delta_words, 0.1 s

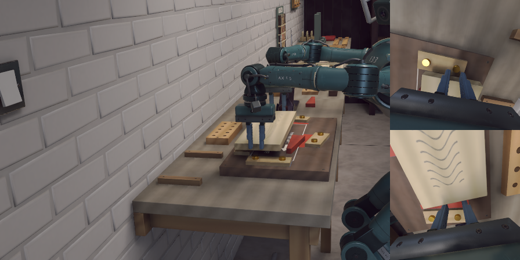R 289 438 1798, 2 100 3, -95 1 31, 32. L 155 438 1379, -1 100 -3, -95 0 30, 22. Base. Camera 523, -2 27 96, 100 6 0

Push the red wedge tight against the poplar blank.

R left 35 up 3 near 21 tipnear 2 tipleft 1 close 1 L left 30 up 2 away 5 tipaway 2 cw 1 open 1 B500500500
